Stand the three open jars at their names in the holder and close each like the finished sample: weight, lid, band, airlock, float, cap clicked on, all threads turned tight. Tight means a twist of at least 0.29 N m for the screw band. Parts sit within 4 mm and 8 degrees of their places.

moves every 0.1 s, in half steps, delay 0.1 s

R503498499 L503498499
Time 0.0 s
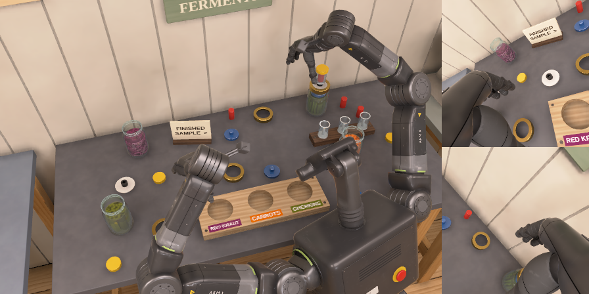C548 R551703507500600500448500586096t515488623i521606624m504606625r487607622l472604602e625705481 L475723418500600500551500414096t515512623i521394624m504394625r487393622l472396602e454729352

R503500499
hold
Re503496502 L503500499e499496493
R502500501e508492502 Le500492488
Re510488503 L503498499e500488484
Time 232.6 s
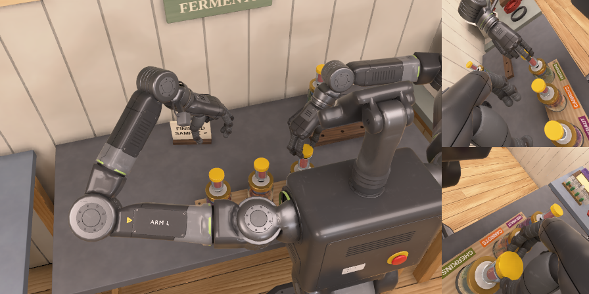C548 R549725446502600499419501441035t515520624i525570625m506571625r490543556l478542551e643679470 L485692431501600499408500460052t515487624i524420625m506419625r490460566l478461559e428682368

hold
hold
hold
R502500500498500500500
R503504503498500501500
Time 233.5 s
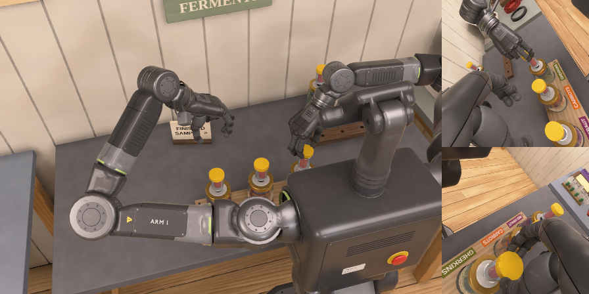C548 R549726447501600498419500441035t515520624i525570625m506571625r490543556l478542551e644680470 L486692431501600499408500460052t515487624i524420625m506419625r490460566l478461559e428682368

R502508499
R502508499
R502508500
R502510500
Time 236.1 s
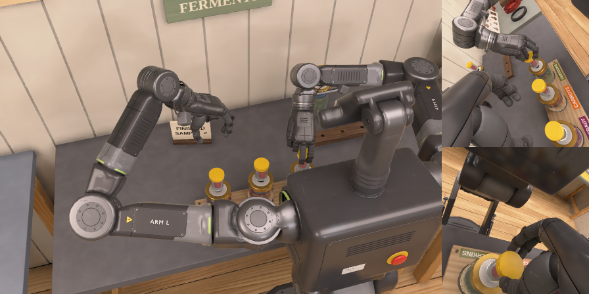C548 R549730446502600499491500400034t516521624i524570625m505569624r490543556l478542551e623690475 L486692431501600499408500460052t515487624i524420625m506419625r490460566l478461559e428682368

Rt503542484i497478493e500496500
R502502500t501521495i499489498m501491497
R502500500t501500500i500501500m500499500
Rt500499500m500501500
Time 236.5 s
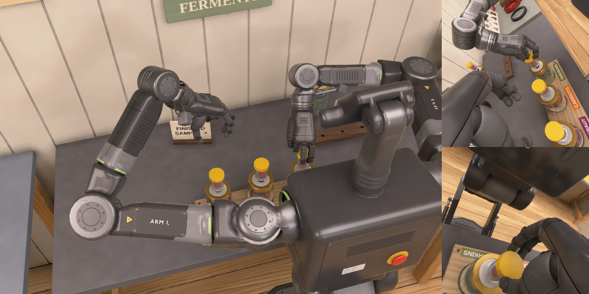C548 R549730446502600500493500400034t516521624i524570626m505569624r490543556l478542551e622689475 L486692431501600499408500460052t515487624i524420625m506419625r490460566l478461559e428682368

Rt500499500i500501500m499501500
Rt500499500i500502500m500502500
Rt500498500i500503500m500503500
Rt499492499i499509499m501510500r500500503l500500502
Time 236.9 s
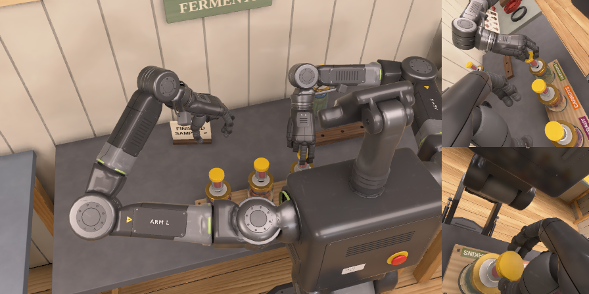C548 R549730447502600499493500400039t516518624i524573626m504572625r490543556l478542551e622689475 L486692431501600499408500460052t515487624i524420625m506419625r490460566l478461559e428682368

Rt499494500i499507500r500499504l500499503
Rt499497500m501506500r500496505l501498506
R502494499i500501500m501501500r500498505l500499504
R502478499500502500500r500500504l500500503
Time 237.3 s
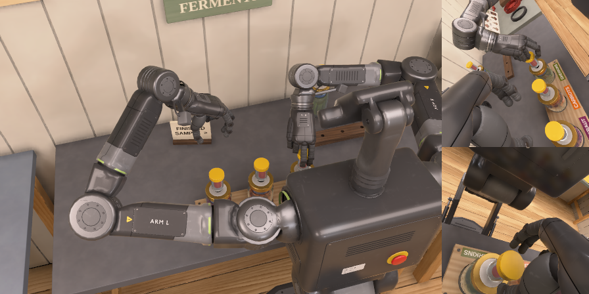C548 R549730447502600499493500400053t516512624i523580625m505581625r490542559l478541553e622689475 L486692431501600499408500460052t515487624i524420625m506419625r490460566l478461559e428682368

R502460499500508500500r500501503l500500502
R502448500500526500500r500500502
R502444500500544500500r500500502e541462494
R504440501500562500500r500500502l500500501
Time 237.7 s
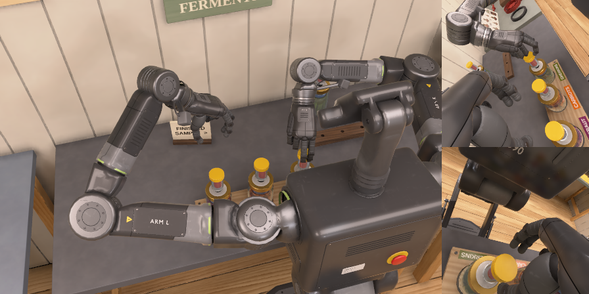C548 R549724447502600499486500401053t515513624i524581625m506581625r490541564l478540558e623686474 L486692431501600499408500460052t515487624i524420625m506419625r490460566l478461559e428682368

R504438499502570500500r500500501
R502438499501576502500l501499501
R502440499501578502500e562450476
R502442499500578502500e559444471
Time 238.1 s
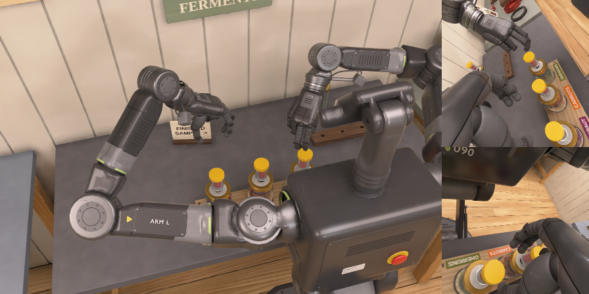C548 R549712447502600500445501417053t515513624i524581625m506581625r490541566l478540559e635678472 L486692431501600499408500460052t515487624i524420625m506419625r490460566l478461559e428682368

R502442499500576500500e554434466
R502442499500572500500
R502444500500566500500
R502448500500558502500
